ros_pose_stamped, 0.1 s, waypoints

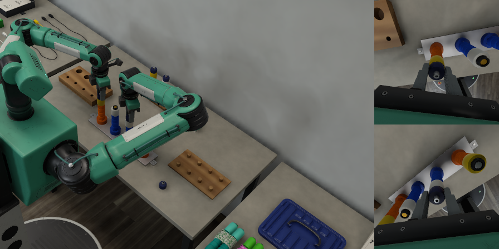R 498 -43 173, 1 0 -100, -47 -88 0, 31. L 499 137 172, 0 0 -100, -35 -93 0, 30. Base. Camera -439 -969 1477, 59 40 -71, 65 -75 12
right_pose: {position: {x: 0.4977, y: -0.0430, z: 0.1733}, orientation: {x: -0.971, y: 0.241, z: -0.004, w: 0.002}}
right_gripper: {position: 0.0306}
left_pose: {position: {x: 0.4992, y: 0.1366, z: 0.1721}, orientation: {x: -0.984, y: 0.180, z: -0.001, w: 0.000}}
left_gripper: {position: 0.0305}
base: {forward: 0.0000, left: 0.0000, turn_left: 0.000}

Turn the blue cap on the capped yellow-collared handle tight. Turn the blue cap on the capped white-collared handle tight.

right_pose: {position: {x: 0.4980, y: -0.0430, z: 0.1733}, orientation: {x: -0.925, y: 0.381, z: -0.002, w: -0.004}}
right_gripper: {position: 0.0227}
left_pose: {position: {x: 0.4993, y: 0.1364, z: 0.1732}, orientation: {x: -0.946, y: 0.324, z: -0.001, w: -0.001}}
left_gripper: {position: 0.0226}
base: {forward: -0.0001, left: 0.0002, turn_left: 0.000}
